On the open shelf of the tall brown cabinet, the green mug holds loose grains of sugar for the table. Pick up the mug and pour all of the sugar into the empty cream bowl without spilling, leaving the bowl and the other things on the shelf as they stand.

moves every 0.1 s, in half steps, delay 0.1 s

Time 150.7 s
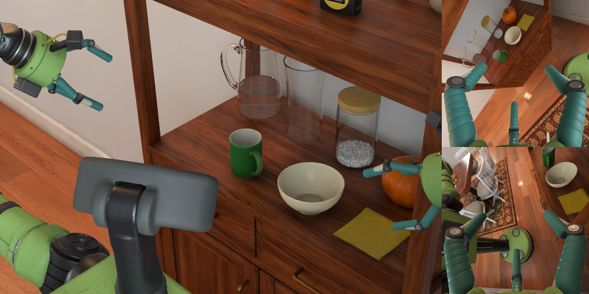C535 R558689485434557549559500581102e579694401 L437665537568568527526512404102e371689505

hold
L505506507e499500498
L513514516e495502493
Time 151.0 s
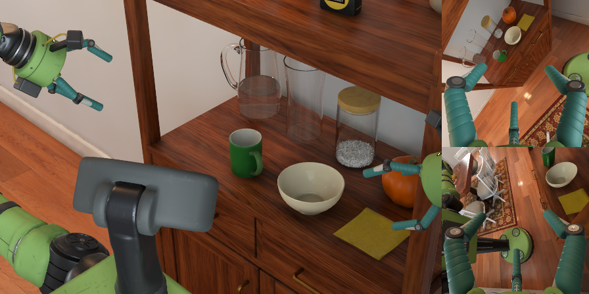C535 R558689485434557549559500581102e579694401 L437666537568568527526512404102e371689505

L528532536e502506506
L546550556501502502500e509522520
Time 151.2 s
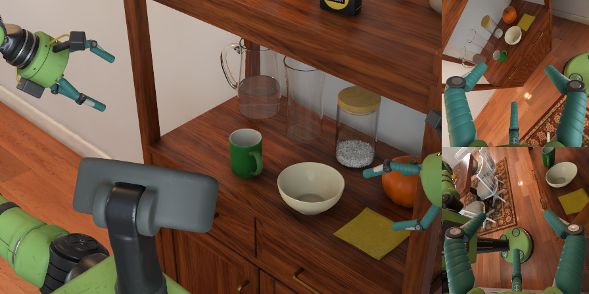C535 R558689485434557549559500581102e579694401 L438667538568568527526512404102e371689505

L558568575503502501500
L564576583504502500500
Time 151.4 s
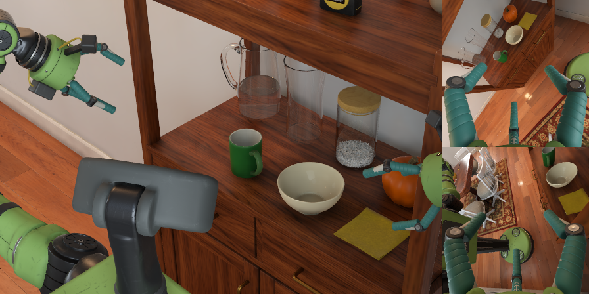C535 R557688485434557549559499581102e579694401 L442672544568568527525512404102e371691506

L565580585504502500500
L565580585506502499500
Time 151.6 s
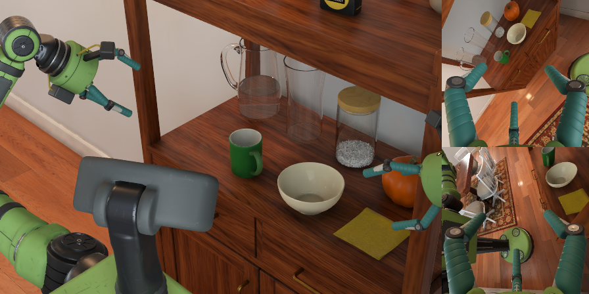C535 R558689486434557549559500581102e579694401 L448679552568568527525513404102e373694509

L565582585506502499500
L563582586508500499500
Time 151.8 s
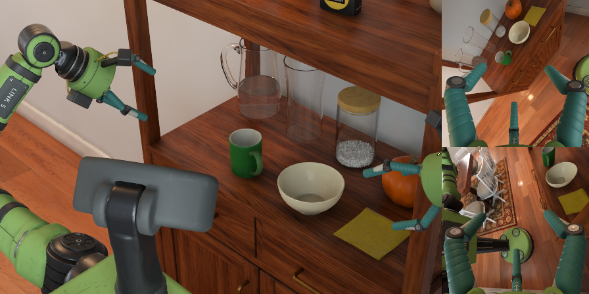C535 R558689485434557549559499581102e579694401 L454686559568568527524515404102e374695511

L563582586508500499500
L561584587508500499500
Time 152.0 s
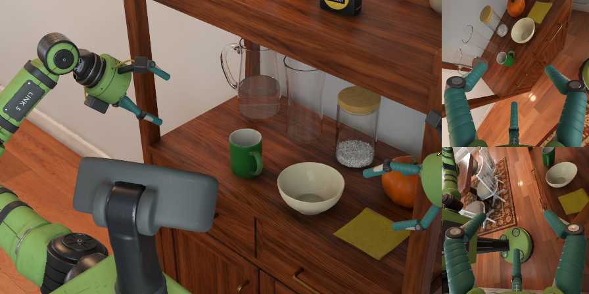C535 R558689485434557549559500581102e579694401 L460694567569567528523517404102e376696514

L562584584510502498500
L562584584512502497500
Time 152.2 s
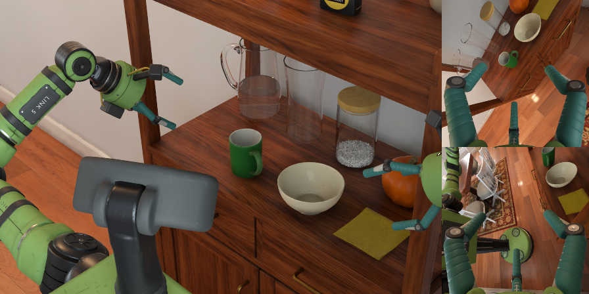C535 R558689485434557549559499581102e579694401 L465702575569566529523519404102e379698517

L562584584512500497500
L562584584514500496500
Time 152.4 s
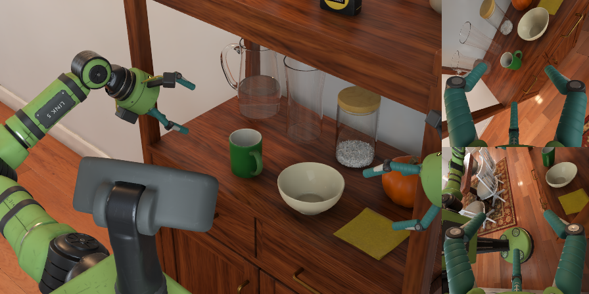C535 R558689485434557549559499581102e579694401 L471709583570565531522522405102e383701521

L564586583514500496500
L566586583517502495500
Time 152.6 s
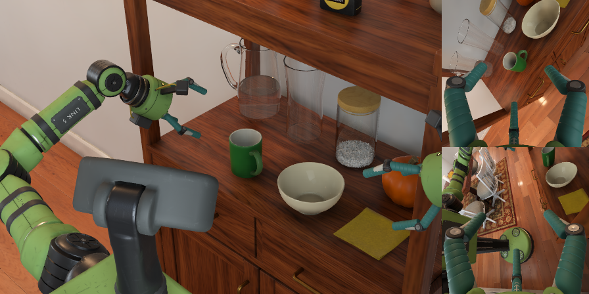C535 R558689485434557549559499581102e579694401 L477717590571563533521526406102e388705525

L566584578519502494500
L566582574521502493500
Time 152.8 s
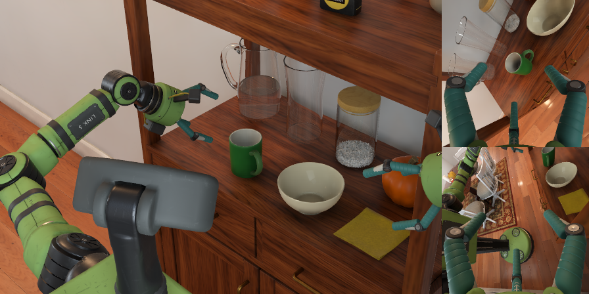C535 R558689485434557549559499581102e579694401 L483725598572560535521530407102e394709529

L559572562521500493500
L551558548519500494500
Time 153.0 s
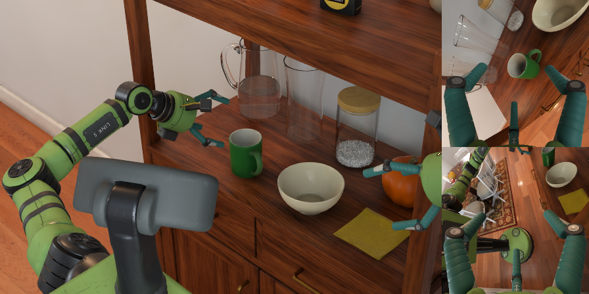C535 R558689485434557549559499581102e579694401 L489732604573556538520535409102e399714531

L534540533515500496500
L521522519511500495500
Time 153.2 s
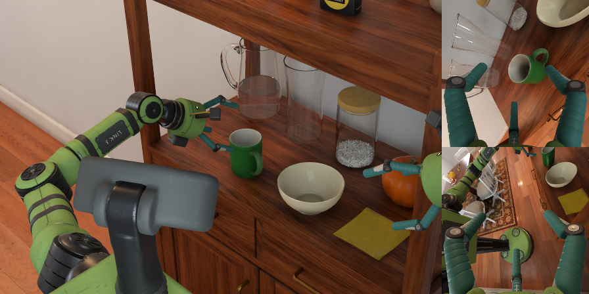C535 R558689486434557549559500581102e579694401 L494737608574553541521540411102e404718533

L508510509
hold
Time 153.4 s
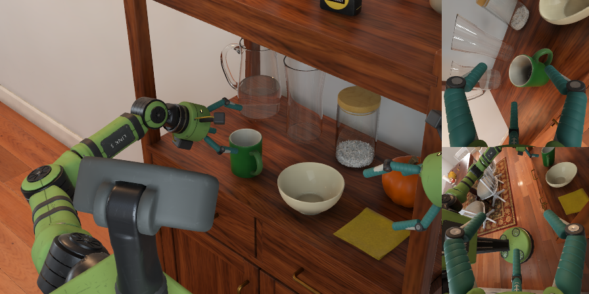C535 R558689485434557549559500581102e579694401 L495739610575550542521543412102e407720533

hold
hold
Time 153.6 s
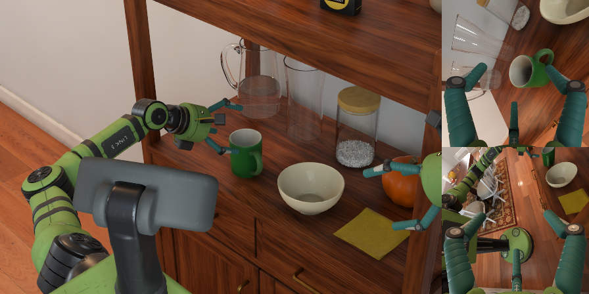C535 R558689485434557549559500581102e579694401 L495739610575550543521543412102e407720533

L509512507499500503500
L519524514
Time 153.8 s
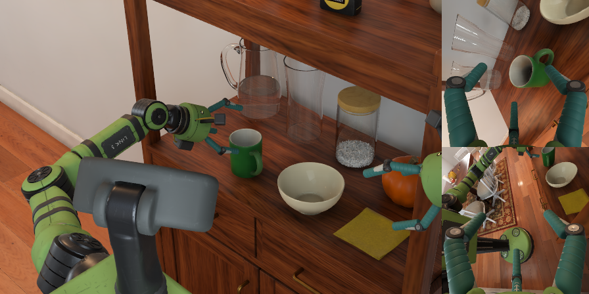C535 R558689485434557549559500581102e579694401 L495739610575550543521543412102e407720533

L535542522498500505500
L542552526496498506500
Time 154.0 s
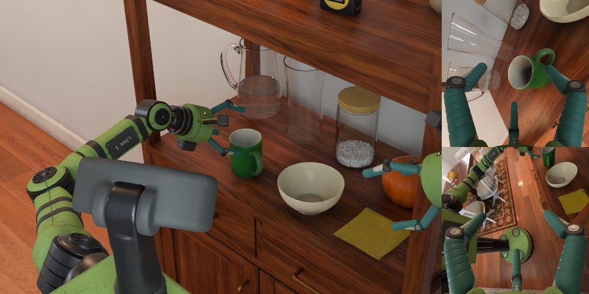C535 R557689485434557549559499581102e579694401 L497742611575551543521543412102e409721534

L546556526
L540552522498500505500
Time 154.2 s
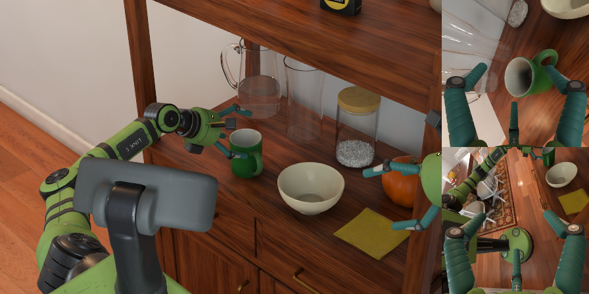C535 R558689486434557549559500581102e579694401 L501747614574553542520542412102e415723535

L535544520
L529536518
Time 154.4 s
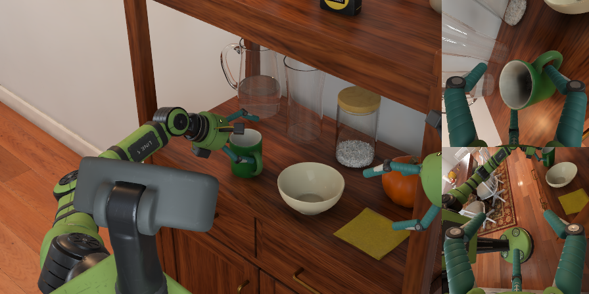C535 R558689486434557549559500581102e579694401 L505752616573554541519542411102e421725536

L523526514500498500500
L515516509
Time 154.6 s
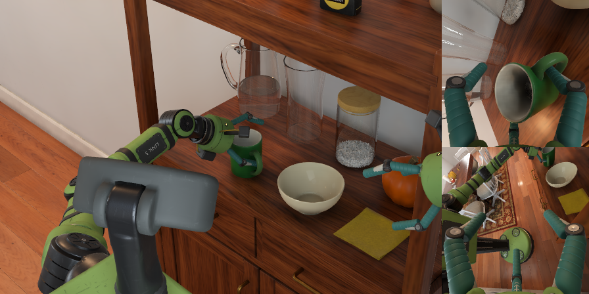C535 R558689485434557549559499581102e579694401 L508755618573555541519542411102e426726536

L506508504
L501502502500500500460
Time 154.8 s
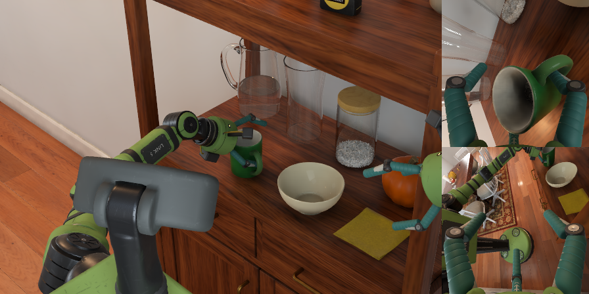C535 R558689485434557549559500581102e579694401 L509756618573555542520542411102e429727536

L500498500500500500460
L500496500500500500460
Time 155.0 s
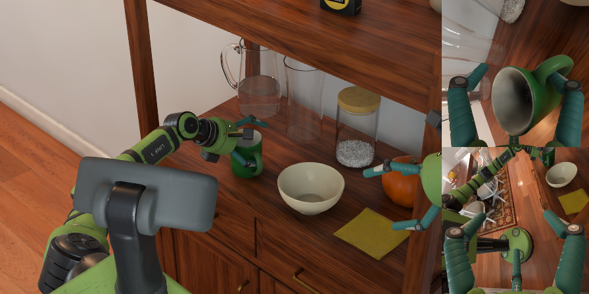C535 R558689485434557549559499581102e579694401 L509756618573555542519542411092e429727536

L501498502502500499490
L500496500502500499490
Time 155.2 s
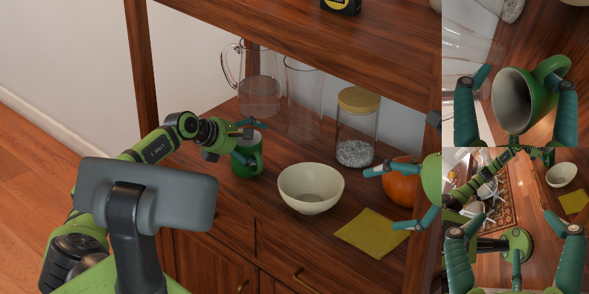C535 R558689486434557549559500581102e579694401 L509756618572555542519542411091e429727536

L500496500500500500490
hold
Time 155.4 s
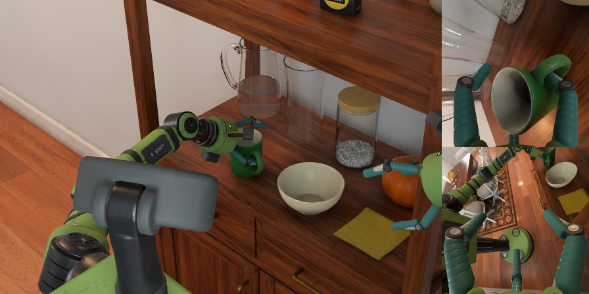C535 R558689486434557549559500581102e579694401 L509756618573554542519542411091e429727536

hold
hold
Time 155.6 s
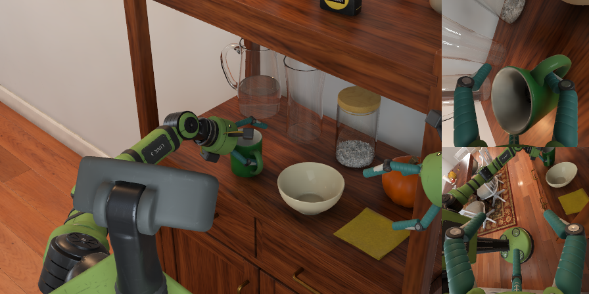C535 R558689486434557549559500581102e579694401 L509756618572555542519542411091e429727536

hold
hold
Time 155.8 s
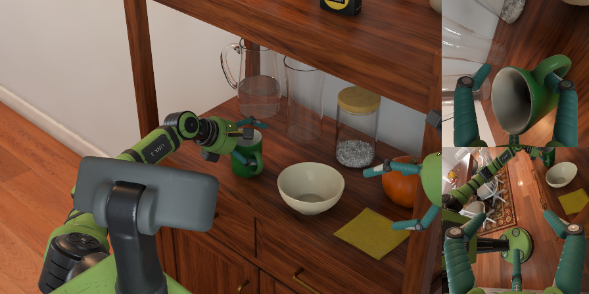C535 R558689486434557549559500581102e579694401 L509756618572555542519542411091e429727536

hold
L499496498
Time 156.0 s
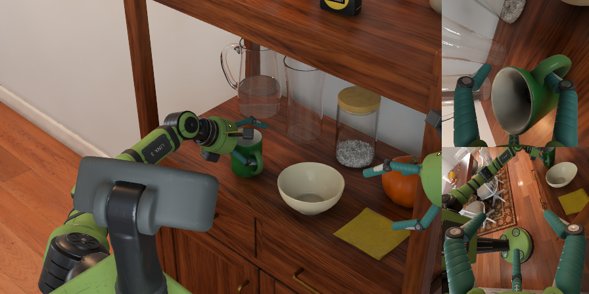C535 R558689486434557549559500581102e579694401 L509756618573555542519542411091e429727536

L499494498
hold
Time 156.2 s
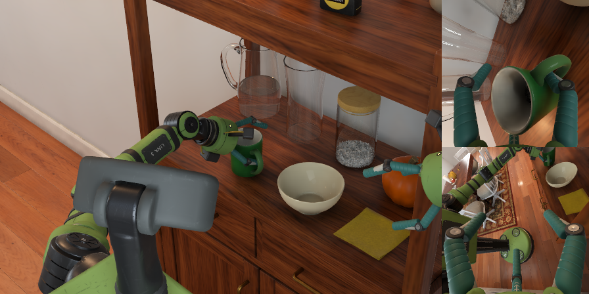C535 R558689486434557549559500581102e579694401 L509756618573555542519542411091e429727536

hold
hold
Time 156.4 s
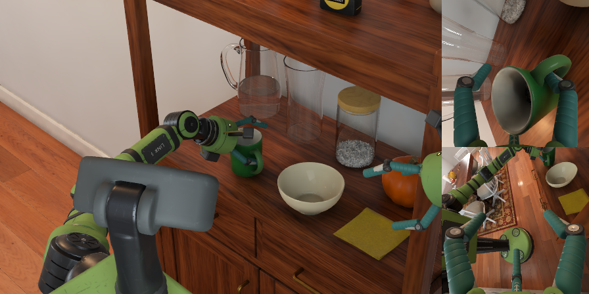C535 R558689486434557549559500581102e579694401 L509756618573555542519542411091e429726536

L499488498
L502472495499502498500
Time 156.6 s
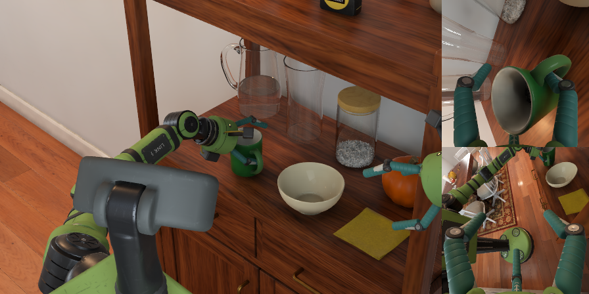C535 R558689486434557549559500581102e579694401 L509756618573555542519542411091e429726536

L509444485499504498500
L520418470494508496500
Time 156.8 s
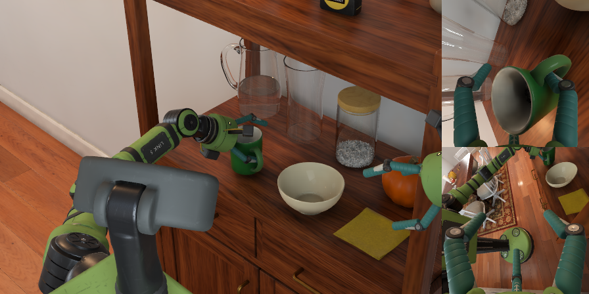C535 R558689486434557549559500581102e579694401 L509753618573554541519542411091e429726536

L535406446491510495500
L548408425486512493500
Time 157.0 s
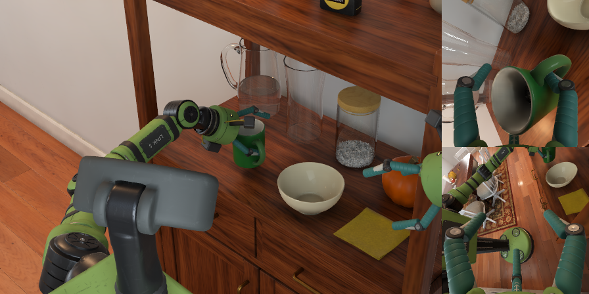C535 R558689486434557549559500581102e579694401 L512746615575554539517540410091e428724537

L560424407482512493500
L568438399476512491500
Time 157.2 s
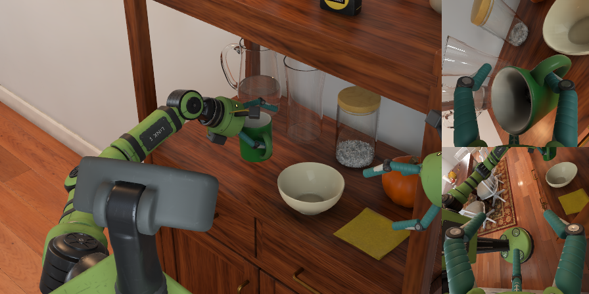C535 R558689486434557549559500581102e579694401 L516737608577554534515536408091e427721537

L571454391474510490500
L574466388470510491500
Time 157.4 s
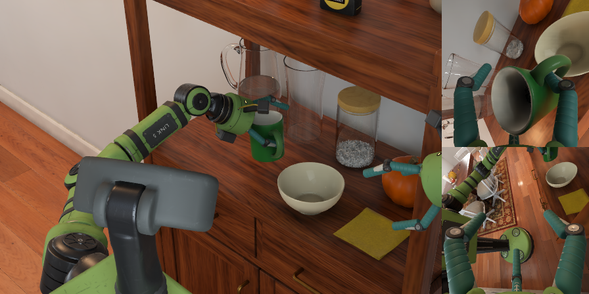C535 R558689486434557549559500581102e579694401 L523732599580554527513528405091e427720538

L575478385466508491500
L577490384462508492500
